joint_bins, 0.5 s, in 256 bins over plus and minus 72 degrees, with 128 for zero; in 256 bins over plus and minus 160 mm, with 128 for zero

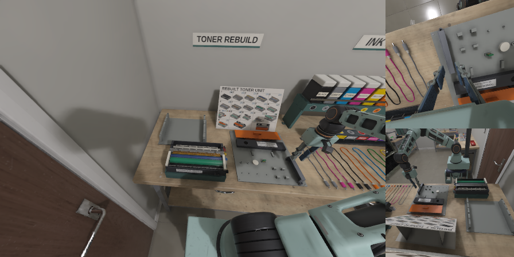R joints 82 56 61 90 -53 66 -10, 420 -384 977, 0 0 -100, -1 100 0, 33. Torso joints 420. Base. Camera 1 142 1559, 71 6 -70, 8 -100 0

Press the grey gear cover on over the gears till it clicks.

127 131 123 131 125 120 132 55 128 128 128 128
